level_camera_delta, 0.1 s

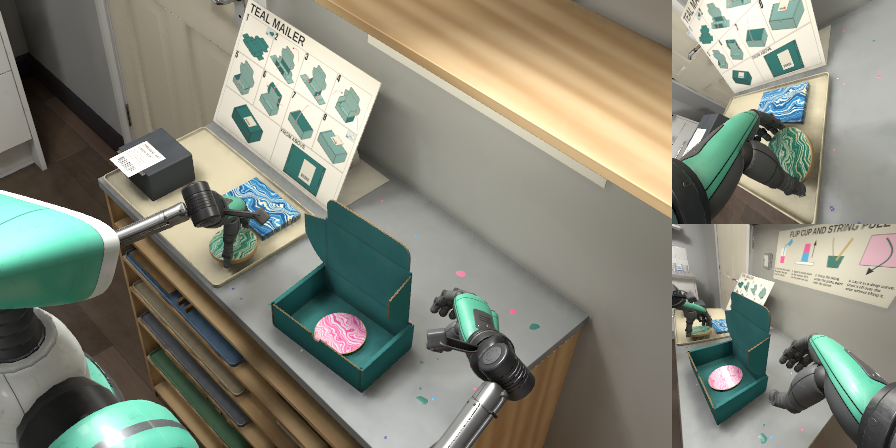R 166 1087 876, -42 82 40, 22 -33 92, 44, tips 15 17 124, 21 76 125, 4 76 125, -12 76 121, -28 78 109. L -190 1221 1193, 0 100 1, -21 1 -98, 88, tips 15 6 125, 21 -96 126, 4 -98 126, -13 -92 121, -28 -93 108. Base. Camera 2083, 0 70 71, 100 -1 0

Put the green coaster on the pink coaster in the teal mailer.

R500500500500500500501t500500500m500500500l500500500 L502487492500512500485t500492502i500505501m500503500r500500500l500500500 B500500500
